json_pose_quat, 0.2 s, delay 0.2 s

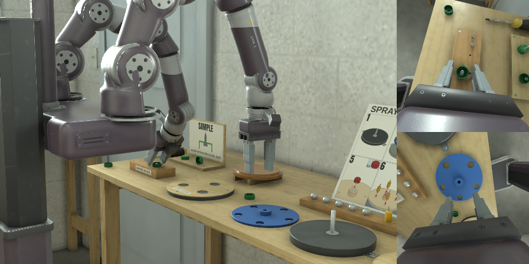R 400 -239 128, 1 0 -100, -99 14 -1, 48. L 409 268 55, -1 65 -76, 100 0 -1, 45. Base. Camera -524 -1240 447, 58 80 -17, 81 -59 1
{"right": {"position": [0.400, -0.239, 0.128], "rotation": [0.002, -0.655, 0.756, -0.003], "gripper": 0.048}, "left": {"position": [0.409, 0.268, 0.055], "rotation": [0.246, -0.664, -0.663, -0.240], "gripper": 0.045}, "base": [0.000, 0.000, 0.000]}

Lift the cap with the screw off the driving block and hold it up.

{"right": {"position": [0.403, -0.239, 0.128], "rotation": [0.007, -0.655, 0.756, -0.010]}, "left": {"position": [0.409, 0.268, 0.057], "gripper": 0.024}}
